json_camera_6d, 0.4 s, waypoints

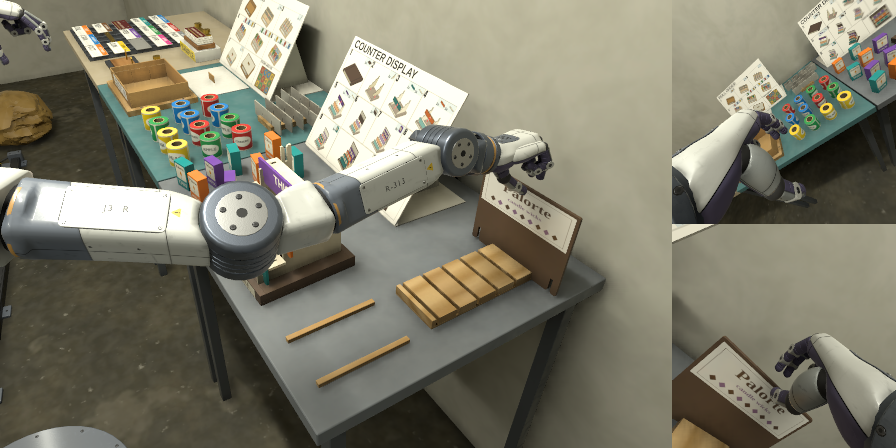R 328 -75 902, 56 59 59, 66 -74 12, 22, tips 15 28 125, 24 66 126, 6 65 126, -10 40 66, -22 39 59. L -699 -388 1188, 15 74 65, -84 44 -31, 76, tips 15 -1 125, 24 -92 125, 6 -92 125, -10 -40 66, -21 -39 59. Base. Camera 664, 0 -81 -59
{"right": {"position": [0.328, -0.075, 0.902], "rotation": [-0.506, -0.324, 0.799, 0.659, -0.744, 0.116], "gripper": 0.022, "thumb": [0.015, 0.028, 0.125], "index": [0.024, 0.066, 0.126], "middle": [0.006, 0.065, 0.126], "ring": [-0.010, 0.040, 0.066], "little": [-0.022, 0.039, 0.059]}, "left": {"position": [-0.699, -0.388, 1.188], "rotation": [0.518, 0.503, -0.691, -0.841, 0.445, -0.307], "gripper": 0.076, "thumb": [0.015, -0.001, 0.125], "index": [0.024, -0.092, 0.125], "middle": [0.006, -0.092, 0.125], "ring": [-0.010, -0.040, 0.066], "little": [-0.021, -0.039, 0.059]}, "base": [0.000, 0.000, 0.000]}

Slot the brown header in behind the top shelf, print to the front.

{"right": {"position": [0.328, -0.052, 0.922], "rotation": [-0.506, -0.325, 0.799, 0.659, -0.743, 0.115], "gripper": 0.021, "thumb": [0.015, 0.031, 0.125], "index": [0.024, 0.063, 0.126], "middle": [0.006, 0.062, 0.126], "ring": [-0.010, 0.040, 0.066], "little": [-0.021, 0.039, 0.059]}, "left": {"position": [-0.699, -0.388, 1.188], "rotation": [0.518, 0.504, -0.691, -0.841, 0.445, -0.307], "gripper": 0.076, "thumb": [0.015, -0.001, 0.124], "index": [0.024, -0.093, 0.125], "middle": [0.006, -0.093, 0.125], "ring": [-0.010, -0.040, 0.066], "little": [-0.021, -0.039, 0.059]}, "base": [0.000, 0.000, 0.000]}
